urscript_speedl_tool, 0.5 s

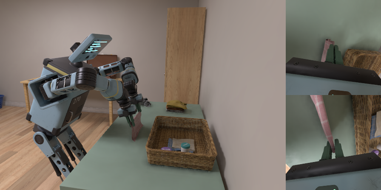R -62 518 1228, 32 95 -1, 93 -31 -19, 10. L -18 502 1463, 35 93 12, 93 -32 -17, 2. Base. Camera 622, 0 25 97, 100 -1 0

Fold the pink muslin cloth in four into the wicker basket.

speedl(in_tool([-0.003, -0.082, 0.032, -0.08, 0.00, 0.00]), a=5) # right
rq_move(242) # right
speedl(in_tool([-0.003, -0.095, 0.033, -0.08, -0.11, -0.13]), a=5) # left
rq_move(251) # left
set_base([0.000, 0.000, 0.000])
